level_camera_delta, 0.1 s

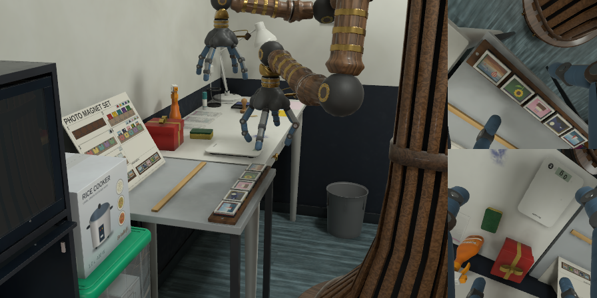R -10 328 2038, 0 100 0, -53 0 -85, 195, tips 0 -110 179, 109 0 179, 0 109 179, -109 0 179. L 148 482 1620, -1 100 1, 96 1 -29, 110, tips 0 64 178, 146 0 158, 0 -65 179, -146 0 157. Base. Camera 631, 0 30 95, 100 0 0

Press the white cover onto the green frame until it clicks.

R500500500500500500500 L510483478499500499499t500500500i499500501m500499500r500500500
